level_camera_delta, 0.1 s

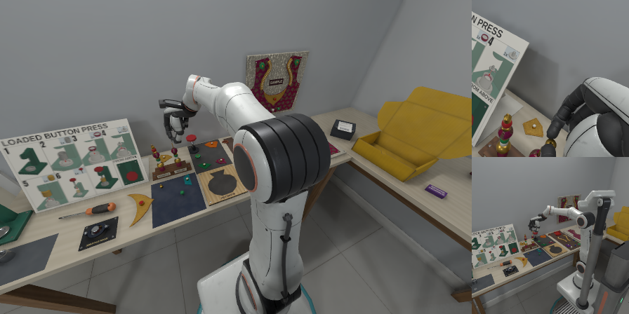R -285 412 580, -26 95 -16, -62 -4 78, 3, tips 25 49 155, 26 81 157, 9 64 90, -14 61 80, -31 59 72. Base. Camera 595, 0 66 75, 100 0 0

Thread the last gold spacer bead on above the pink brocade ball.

R492512493500500500497t501505498i501495498m500500500r500500500l500501499 B500500500
